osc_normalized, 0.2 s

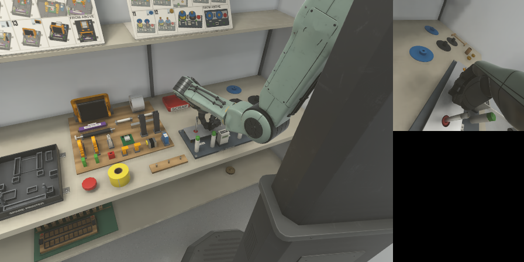R 476 118 53, 1 -2 -100, 31 -95 3, 6, tips 19 43 148, 31 68 150, 7 69 149, -13 52 67. Base. Camera -332 297 747, 74 -11 -67, -10 -99 6

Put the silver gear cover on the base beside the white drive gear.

[-0.001, -0.001, -0.026, 0.000, 0.000, 0.000, 1.00, 0.000, 0.000, 0.000, 0.000, 0.000, 0.000, 0.000, 0.000, 0.000, 0.000, 0.000, 0.000, 0.000, 0.000, 0.000]
